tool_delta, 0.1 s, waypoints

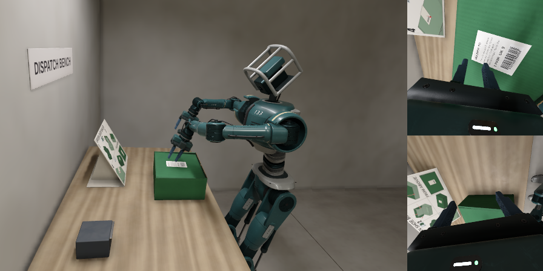R -86 496 1701, -40 91 -8, 90 41 18, 90. L -110 561 1378, -42 91 -9, 89 42 17, 34. Base. Camera 733, 3 29 96, 99 -10 0

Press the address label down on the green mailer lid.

R499500500498499500500 L418509457501500500527 B500500500
